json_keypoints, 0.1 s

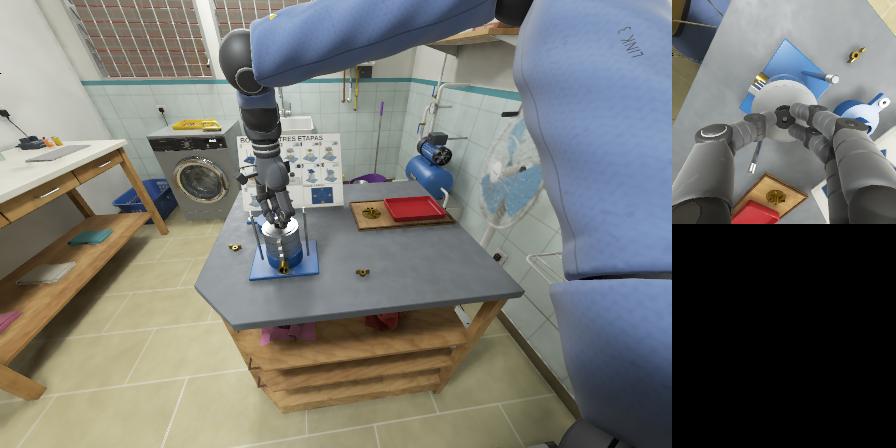R 669 32 162, 0 0 -100, 87 50 0, 15, tips 0 -21 176, 15 17 177, -15 17 176. Base. Head -12 36. Camera 141 -21 507, 80 -16 -58, -20 -98 0
{"arm": {"points": [668.4, 31.1, 281.9, 653.2, 22.9, 161.8, 684.0, 40.4, 161.9], "thumb": [0.0, -21.2, 175.7], "index": [15.2, 16.6, 176.6], "middle": [-15.2, 16.7, 176.4]}, "base": [0.0, 0.0, 0.000], "head": [-0.201, 0.620]}

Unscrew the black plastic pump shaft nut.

{"arm": {"points": [669.6, 30.8, 282.6, 663.3, 23.6, 162.5, 676.8, 39.5, 162.7], "thumb": [0.0, -3.9, 168.8], "index": [15.2, 7.0, 173.5], "middle": [-15.2, 7.6, 173.4]}, "head": [-0.199, 0.620]}
